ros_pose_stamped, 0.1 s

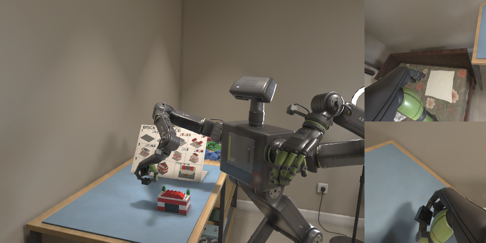R 432 -228 913, 2 -1 -100, 66 -75 2, 16, tips 17 25 106, 17 67 108, 7 45 63, -10 43 56, -22 42 51. L 276 403 1133, 0 0 -100, -100 0 0, 96, tips 15 12 123, 21 -106 124, 4 -106 125, -13 -107 122, -28 -104 102. Base. Camera 909 902 1410, -49 -85 -18, -87 50 3
right_pose: {position: {x: 0.4323, y: -0.2282, z: 0.9128}, orientation: {x: 0.935, y: 0.355, z: 0.006, w: 0.007}}
right_gripper: {position: 0.0161}
right_thumb: {thumb_x: 0.0172, thumb_y: 0.0252, thumb_z: 0.1065}
right_index: {index_x: 0.0173, index_y: 0.0674, index_z: 0.1080}
right_middle: {middle_x: 0.0065, middle_y: 0.0451, middle_z: 0.0630}
right_ring: {ring_x: -0.0100, ring_y: 0.0431, ring_z: 0.0559}
right_little: {little_x: -0.0218, little_y: 0.0415, little_z: 0.0514}
left_pose: {position: {x: 0.2756, y: 0.4033, z: 1.1332}, orientation: {x: 0.707, y: -0.707, z: 0.000, w: 0.000}}
left_gripper: {position: 0.0960}
left_thumb: {thumb_x: 0.0150, thumb_y: 0.0120, thumb_z: 0.1231}
left_index: {index_x: 0.0211, index_y: -0.1057, index_z: 0.1242}
left_middle: {middle_x: 0.0040, middle_y: -0.1062, middle_z: 0.1253}
left_ring: {ring_x: -0.0126, ring_y: -0.1069, ring_z: 0.1215}
left_little: {little_x: -0.0282, little_y: -0.1044, little_z: 0.1022}
base: {forward: 0.0000, left: 0.0000, turn_left: 0.000}

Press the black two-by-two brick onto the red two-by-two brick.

right_pose: {position: {x: 0.4062, y: -0.1866, z: 0.9202}, orientation: {x: 0.930, y: 0.368, z: 0.003, w: 0.006}}
right_gripper: {position: 0.0009}
right_thumb: {thumb_x: 0.0171, thumb_y: 0.0304, thumb_z: 0.1042}
right_index: {index_x: 0.0184, index_y: 0.0600, index_z: 0.1054}
right_middle: {middle_x: 0.0065, middle_y: 0.0443, middle_z: 0.0626}
right_ring: {ring_x: -0.0103, ring_y: 0.0426, ring_z: 0.0560}
right_little: {little_x: -0.0212, little_y: 0.0407, little_z: 0.0522}
left_pose: {position: {x: 0.2758, y: 0.4032, z: 1.1331}, orientation: {x: 0.707, y: -0.707, z: 0.000, w: 0.001}}
base: {forward: 0.0000, left: -0.0001, turn_left: 0.000}
